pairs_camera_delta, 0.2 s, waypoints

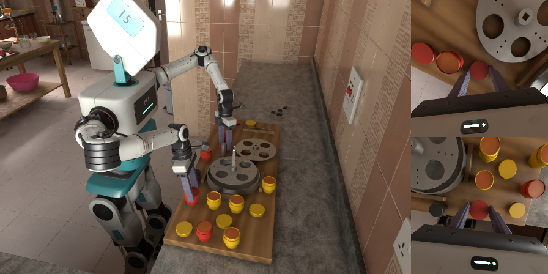R -46 208 1119, 18 86 48, -22 51 -83, 57. L 94 39 1473, 1 86 51, 45 45 -77, 56. Base. Camera 832, -1 -86 -51

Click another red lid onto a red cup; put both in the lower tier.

R: position x=+0 y=-9 z=-5 rotation rx=-0.1 ry=-0.3 rz=+0.5 grip=-10 | L: position x=-1 y=+1 z=+0 rotation rx=+0.3 ry=+0.3 rz=+0.2 grip=-10 | base forward=+0 left=+0 turn_left=+0.0
